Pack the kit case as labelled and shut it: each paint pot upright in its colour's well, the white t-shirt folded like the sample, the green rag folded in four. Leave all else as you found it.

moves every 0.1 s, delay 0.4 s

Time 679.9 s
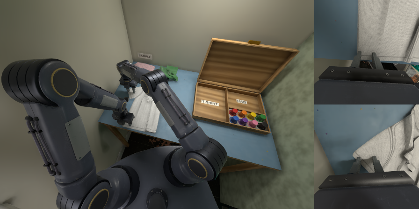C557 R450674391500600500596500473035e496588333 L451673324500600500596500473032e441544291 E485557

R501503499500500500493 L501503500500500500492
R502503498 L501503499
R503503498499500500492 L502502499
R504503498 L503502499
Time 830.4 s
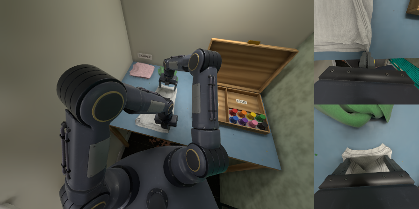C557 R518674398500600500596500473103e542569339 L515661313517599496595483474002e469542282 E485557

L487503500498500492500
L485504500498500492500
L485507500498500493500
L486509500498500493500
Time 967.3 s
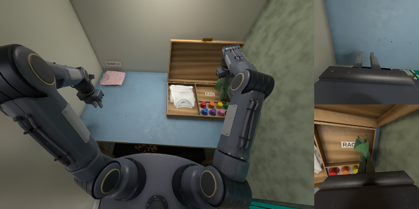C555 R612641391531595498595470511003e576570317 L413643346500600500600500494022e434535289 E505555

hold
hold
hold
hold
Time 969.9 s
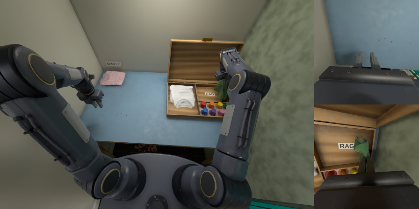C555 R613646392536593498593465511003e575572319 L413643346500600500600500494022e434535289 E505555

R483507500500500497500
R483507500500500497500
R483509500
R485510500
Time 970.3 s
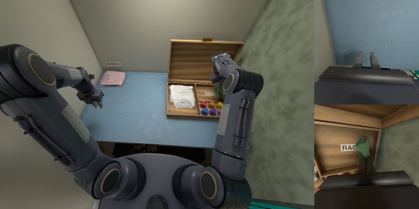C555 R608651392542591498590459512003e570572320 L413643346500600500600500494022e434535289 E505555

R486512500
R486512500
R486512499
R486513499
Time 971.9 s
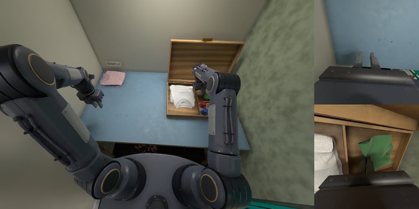C555 R587669393542591498590458511003e559578325 L413643346500600500600500494022e435535289 E505555

hold
hold
hold
hold
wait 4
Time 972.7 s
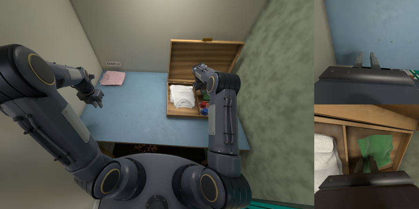C555 R587669393542591498590458511020e559578325 L413643346500600500600500494022e435535289 E505555

hold
R499497499500500500492
R498494499
R495487499500500500493
R491479499
R490473499501500502510
R493470498501499506515
R497472496502499510526
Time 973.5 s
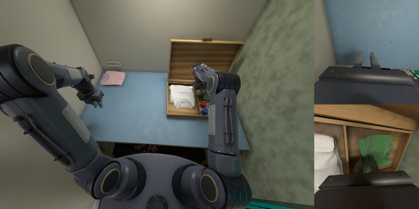C555 R587668393542591498590458511020e559578325 L413643346500600500600500494022e435535289 E505555

R502474494503500514500
R504475493504500516526
R505476493504499516500
R504477494504499515521
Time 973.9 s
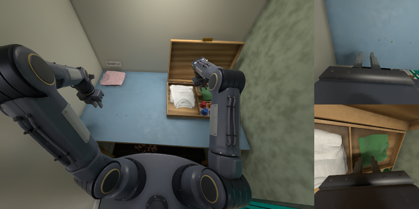C555 R583657393539592499592461512030e559571322 L413643346500600500600500494022e435535289 E505555

R504479494504499514500
R503483495503500511503
R503488497502500508500
R501494498
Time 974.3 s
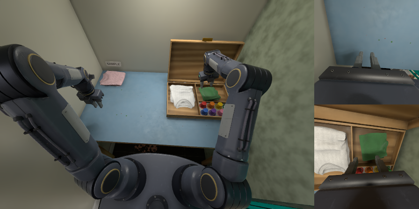C555 R584647391518598504598481511056e569563315 L413643346500600500600500494022e434535289 E505555

hold
hold
hold
hold
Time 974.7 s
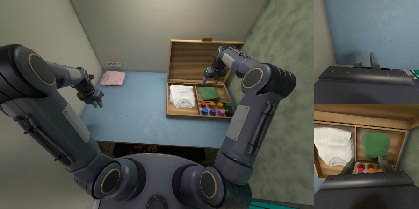C555 R585640389501600509599498511070e578559309 L413643346500600500600500494022e434535289 E505555

hold
R503501500500500501497
R508503500499500501492
R515506501498499500500
R522508502498499500500
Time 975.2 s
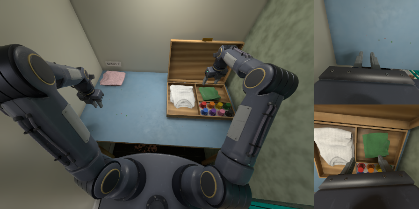C555 R585639389501600509599498511070e577559309 L413643346500600500600500494022e434535289 E505555

R527511503498498500500
R530512504497498500492
R531513504497498500500
R532514504497498500492
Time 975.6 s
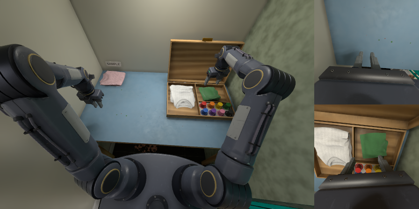C555 R591642390500600506599499512062e580563311 L413643346500600500600500494022e435535289 E505555

R530516504498499500500
R528519503498499500492
R522521503
R514521502500500499492
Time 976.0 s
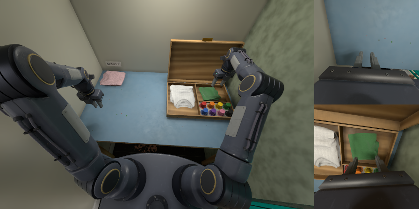C555 R604648392499600502599500515045e584575316 L413643346500600500600500494022e434535289 E505555

R508516501500500499500
R504509500
R502504499
R500501499
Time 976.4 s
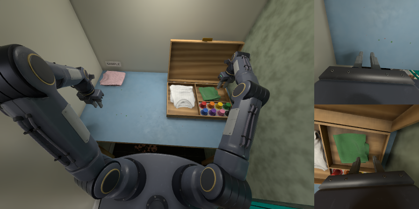C555 R614657394499600500599501516029e587588321 L413643346500600500600500494022e434535289 E505555

hold
hold
hold
R499501499501500500500
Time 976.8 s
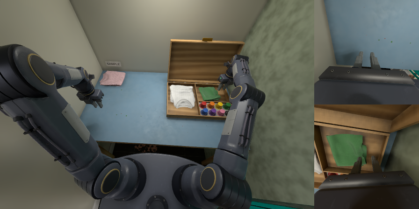C555 R615660394500600500599500516029e587591321 L413643346500600500600500494022e434535289 E505555

R499505499
R499511498502500500500
R499517498502500500500
R499518498503500500500
R499518499503500500500
R499512499502500500500
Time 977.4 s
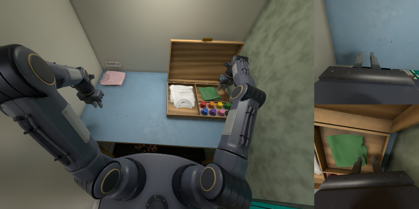C555 R615661394500600501599500516029e588590321 L413643346500600500600500494022e434535289 E505555

R499508499501500500500
hold
hold
hold
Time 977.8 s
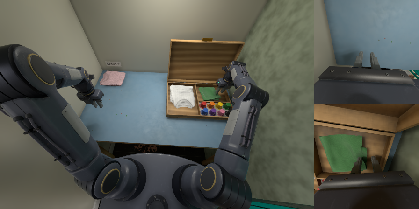C555 R615668394500600504599499516029e589590320 L413643346500600500600500494022e434535289 E505555

R499500499
hold
R500501499
R500501499
R500501499
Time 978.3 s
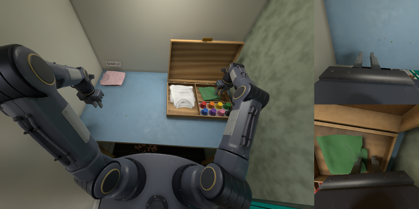C555 R614671394500600505599499516029e589590320 L413643346500600500600500494022e434535289 E505555

R500501499
R500501499
hold
R500501499
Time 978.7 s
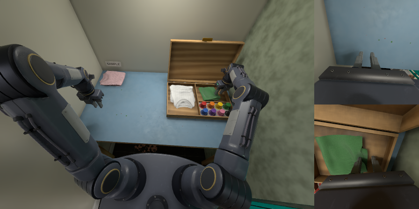C555 R614671394500600505599499516029e589590320 L413643346500600500600500494022e434535289 E505555

hold
R499501499500500500495
R498501499
R497501499500500500492
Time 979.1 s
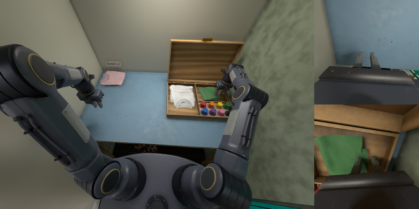C555 R614672394500600505599499516029e589591320 L413643346500600500600500494022e434535289 E505555

R496501499
R496500499501500500492
R496501499
R497501499500500500494
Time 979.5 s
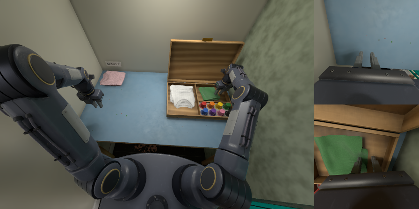C555 R614672394500600505599499516029e589591321 L413643346500600500600500494022e434535289 E505555

R496500500
R497501500500500500497
R496501499
R496500499500500500497
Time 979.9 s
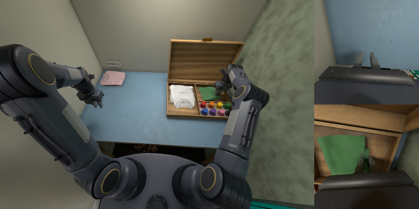C555 R613672394500600506599499516015e589590320 L413643346500600500600500494022e434535289 E505555

R496501499
R497501499
hold
hold
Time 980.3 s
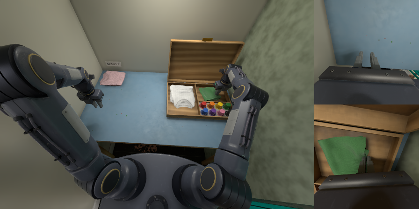C555 R612672395500600505599499516002e589589320 L413643346500600500600500494022e434535289 E505555

hold
hold
hold
R498499499501499500500
